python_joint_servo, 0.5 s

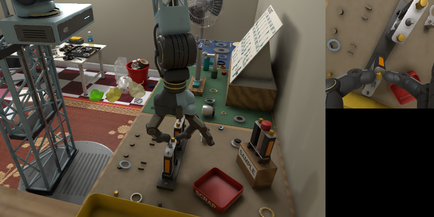R joints 12 53 -26 106 43 31 -84, 599 -341 879, 0 0 -100, 96 28 0, 14, tips 0 -20 158, 30 113 167, 0 18 160, -30 109 169. Torso joints 620. Base. Camera 634 -916 1359, -10 84 -54, 99 12 0
arm.servo_j([0.208, 0.923, -0.462, 1.854, 0.755, 0.546, -1.462])
arm.gripper.move(0.014)
arm.move_thumb(0.000, -0.020, 0.158)
arm.move_index(0.030, 0.113, 0.167)
arm.move_middle(0.000, 0.018, 0.160)
arm.move_ring(-0.030, 0.109, 0.169)
torso.move(0.620)
base.move(0.000, 0.000, 0.000)

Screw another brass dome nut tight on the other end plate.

arm.servo_j([0.257, 0.905, -0.398, 1.855, 0.666, 0.516, -1.741])
arm.gripper.move(0.000)
arm.move_thumb(0.000, -0.006, 0.150)
arm.move_index(0.030, 0.120, 0.161)
arm.move_middle(0.000, -0.005, 0.148)
arm.move_ring(-0.030, 0.119, 0.162)
